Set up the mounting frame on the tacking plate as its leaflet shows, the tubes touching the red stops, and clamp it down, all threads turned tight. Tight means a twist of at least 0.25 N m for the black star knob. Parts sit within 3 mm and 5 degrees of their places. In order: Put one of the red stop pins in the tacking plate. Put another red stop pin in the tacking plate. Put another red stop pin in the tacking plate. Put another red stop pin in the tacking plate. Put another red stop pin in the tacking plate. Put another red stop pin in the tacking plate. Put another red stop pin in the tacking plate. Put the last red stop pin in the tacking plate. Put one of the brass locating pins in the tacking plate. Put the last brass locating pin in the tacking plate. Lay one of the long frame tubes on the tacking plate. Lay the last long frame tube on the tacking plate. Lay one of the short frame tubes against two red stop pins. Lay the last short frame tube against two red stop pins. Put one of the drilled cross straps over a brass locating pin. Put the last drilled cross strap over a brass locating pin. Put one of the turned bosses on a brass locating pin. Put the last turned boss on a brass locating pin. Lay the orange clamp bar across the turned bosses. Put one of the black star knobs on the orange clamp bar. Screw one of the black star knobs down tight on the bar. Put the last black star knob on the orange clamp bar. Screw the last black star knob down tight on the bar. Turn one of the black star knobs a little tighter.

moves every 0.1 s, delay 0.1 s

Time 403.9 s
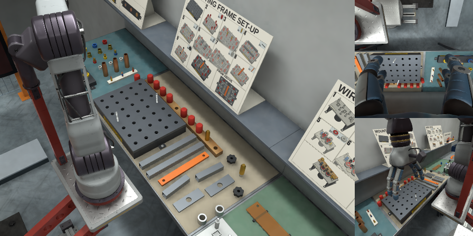C547 R397708516500600500441500581126t518426647i518574647m482574647r482426647e430622429

hold
B500505500
B500518500
B501535500
B501547500
B501550500
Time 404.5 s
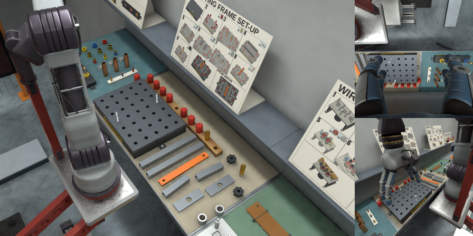C547 R392708524500600500441499581126t518426647i518574647m482574647r482426647e426622435

B501545499
B500532499
B500515500
hold
hold
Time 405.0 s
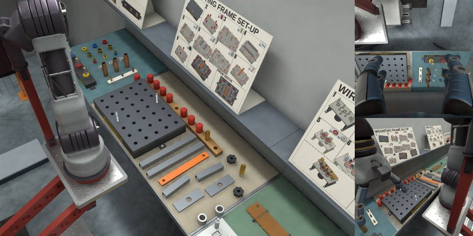C547 R382708538500600500441500581126t518426647i518574647m482574647r482426647e414622451

hold
hold
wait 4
Re502504499
R500499500e504507499
R500499500e504509499
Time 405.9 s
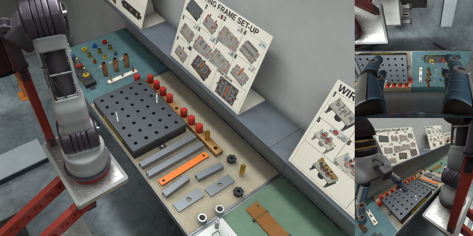C547 R382708537500600500441499581126t518426647i518574647m482574647r482426647e415622451

Re504510499
Re505511500
Re506513499
Re506514499
Re506516500
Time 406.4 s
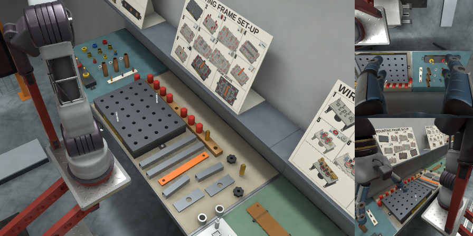C547 R382708537500600500441499581126t518426647i518574647m482574647r482426647e417628450

Re506517500
Re506518501
Re506519501
Re506520501
Re506521502
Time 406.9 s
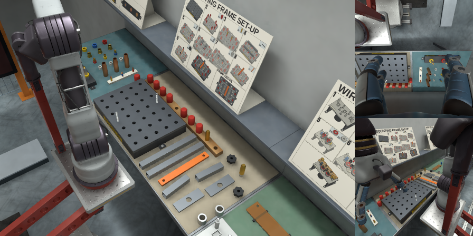C547 R382708537500600500441499581126t518426647i518574647m482574647r482426647e421637450

Re505521502
Re505521502
Re504521503
Re503521503
Re503521504
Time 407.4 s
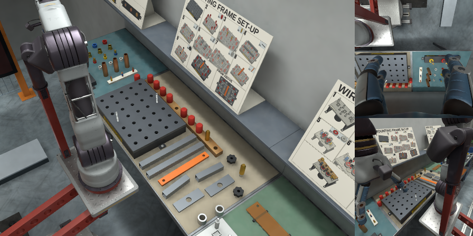C547 R382708537500600500441500581126t518426647i518574647m482574647r482426647e423648451

R500500501e502521504
Re502521504
Re501521504
Re501521505
Re500521505
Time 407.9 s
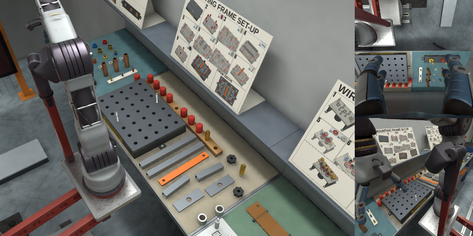C547 R382707537500600500441499581126t518426647i518574647m482574647r482426647e425659453

Re500521505
Re499521506
Re498521506
Re498521506
Re497521506
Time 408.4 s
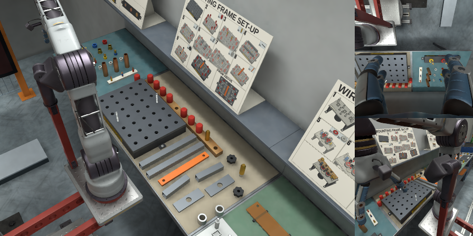C547 R382708537500600500441500581126t518426647i518574647m482574647r482426647e424670456

Re497521507
Re496521507
Re496518507
Re497514505
Re497511504
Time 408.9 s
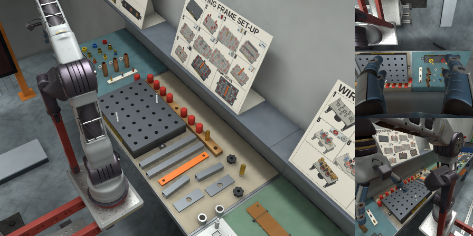C547 R382708537500600500441499581126t518426647i518574647m482574647r482426647e423681459

R500501500e498510504
Re498508503
hold
R500501500e499504502
hold
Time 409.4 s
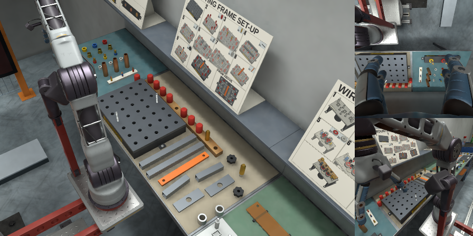C547 R382708537500600500441499581126t518426647i518574647m482574647r482426647e422686461

hold
hold
hold
R504501503500498500500t500501500
R509503505501496500500t500506502i500492503m500492503r500508503
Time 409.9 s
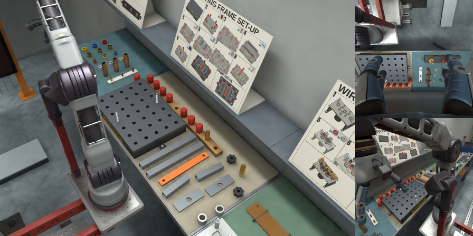C547 R382708537500600500441500581126t518426647i518574647m482574647r482426647e421687461

R515509509501494500500t500501500i500499500m500499500r500501500
R519515510502492500500t500503499i500497499m500497499r500503499
R520518512502491500500t500502499i500499499m500499499r500501499
R520517512502491500500t500504499i500497499m500497499r500503499
R520518513502492500500t500504500i500496500m500496500r500504500
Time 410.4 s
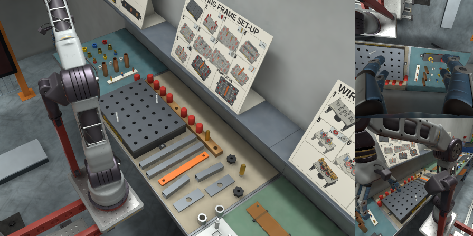C547 R391714543499600503431497572122t518431647i518569647m482569647r482431647e423686459

R521518512502492499500t500504500i500496500m500496500r500504500
R521518511502491499500t500503500i500496500m500496500r500504500
R520518512502491499500t500502500i500496500m500496500r500504500
R520518512502491500500t500502500i500496500m500496500r500504500
R520518512502492499500t500504500i500496500m500496500r500504500
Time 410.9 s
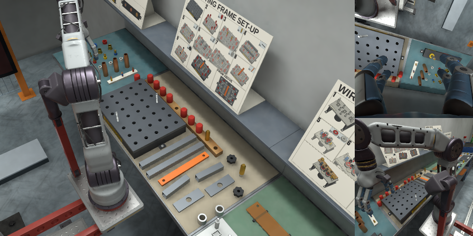C547 R402724550499600506420496560110t518437647i518562647m482562647r482438647e425686457

R521518512502492499500i500496500m500496500r500504500
R520518512502491499500t500504500i500496500m500496500r500504500
R520518512502491499500t500506500i500496500m500496500r500504500
R520518512503491499500t500504500i500496500m500496500r500504500
R520518512502491499500t500506500i500496500m500496500r500504500
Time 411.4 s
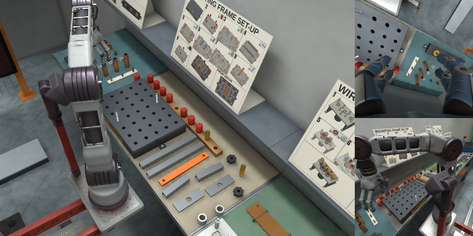C547 R413733556499600509411495546097t518444647i518556647m482556647r482444647e426686458

R520517511502492499500t500507500i500495500m500495500r500505500
R521518512502492499500t500508500
R521518512502491499500t500507500i500495500m500495500r500505500
R520518512502491499500t500505500i500496500m500496500r500504500
R520517512502492499500t500505500i500495500m500495500r500505500
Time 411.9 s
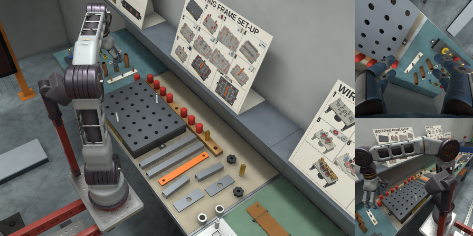C547 R423743563498599512405495531080t518454647i518550647m482550647r482450647e427686460

R520518512502492499500t500505500i500496500m500496500r500504500
R520518512502491498500t500505500i500495500m500495500r500505500
R520518511502491498500t500504500i500496500m500495500r500504500
R520518512502491499500t500504500i500494500m500494500r500506500
R521518512503492499500t500504500
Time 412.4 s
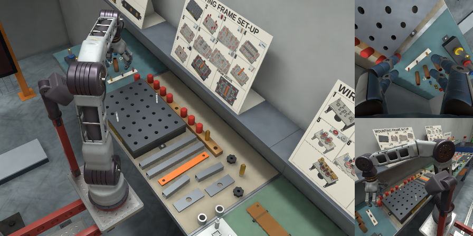C547 R434752570498599515401496515067t518461647i518544647m482543647r482456647e428687465

R521518512503492498500t500505500i500494500m500494500r500506500
R520518512502491498500t500505500i500495500m500495500r500505500
R520518512502491498500t500505500i500494500m500494500r500506500
R520517512502492498500t500505500i500495500m500495500r500505500
R520517512502492498500t500505500i500495500m500495500r500505500
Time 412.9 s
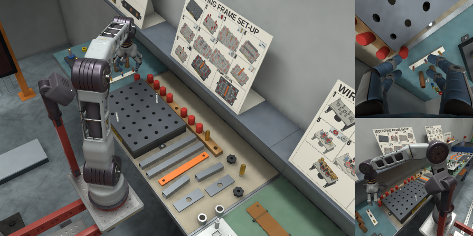C547 R445762576498598519400498499051t518468647i518536647m482536647r482464647e431688471

R517517510502493499500i500495500m500495500r500505500
R513514507502495499500i500494500m500494500r500506500
R507509504501497499500t500502499i500497499m500497499r500503499
Rt500507499i500491498m500491498r500509498
Rt500499500i500498500m500498500r500502500
